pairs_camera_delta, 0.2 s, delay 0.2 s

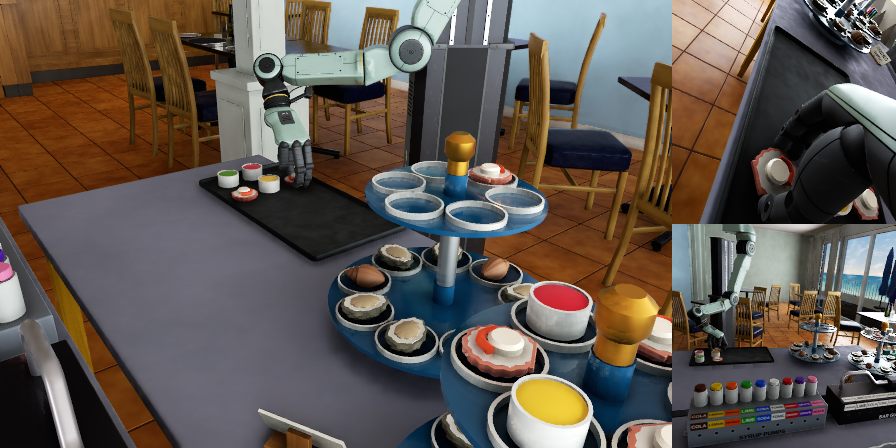R -98 -119 1398, -1 90 43, 40 40 -83, 53, tips 19 19 149, 30 92 150, 9 91 150, -13 48 72. Base. Camera 517, 1 -90 -43

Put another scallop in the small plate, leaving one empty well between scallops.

position x=+0 y=-9 z=-5 rotation rx=+0.0 ry=+0.2 rz=+0.1 grip=-15 thumb thumb_x=+0 thumb_y=+12 thumb_z=-1 index index_x=-1 index_y=-6 index_z=-1 middle middle_x=+0 middle_y=-6 middle_z=-1 ring ring_x=+0 ring_y=+2 ring_z=-4 | base forward=+0 left=+0 turn_left=+0.0
